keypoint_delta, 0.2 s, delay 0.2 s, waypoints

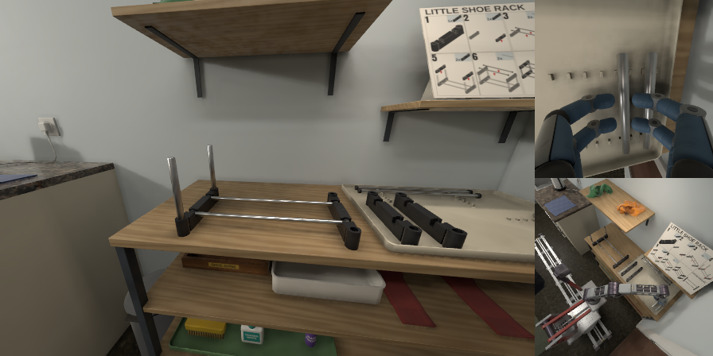R 755 247 383, 20 98 0, 97 -20 -13, 20, tips 18 -18 130, 18 18 130, -18 18 130, -18 -18 130. Base. Head 7 18. Camera 271, 0 31 95, 100 0 0

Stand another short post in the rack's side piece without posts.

R505518503494501494502499494t500498500i500501500m500501500r500499500 B500500500 E499500
